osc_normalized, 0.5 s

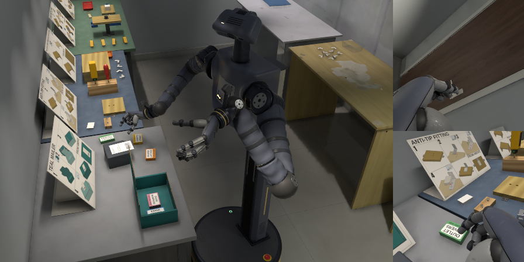R 442 -470 116, 73 10 -68, 19 -98 5, 44, tips 15 7 124, 15 87 126, 6 44 74, -10 40 66, -21 39 60. L 501 347 616, 93 -35 -9, -32 -92 22, 96, tips 15 12 123, 21 -106 124, 4 -106 125, -13 -107 122, -28 -104 102. Base. Camera 889 1215 1327, -37 -72 -59, -89 47 -1

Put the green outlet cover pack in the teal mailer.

[0.114, -0.545, -0.184, 0.089, -0.119, -0.337, 0.09, 0.000, 0.000, 0.000, 0.000, 0.000, 0.000, 0.000, 0.000, 0.000, 0.000, 0.000, 0.000, 0.000, 0.000, 0.000, 0.000, 0.000, 0.000, 0.000, 0.000, 0.000, -1.00, 0.000, 0.000, 0.000, 0.000, 0.000, 0.000, 0.000, 0.000, 0.000, 0.000, 0.000, 0.000, 0.000, 0.000, 0.000, 0.000, 0.000, 0.000]
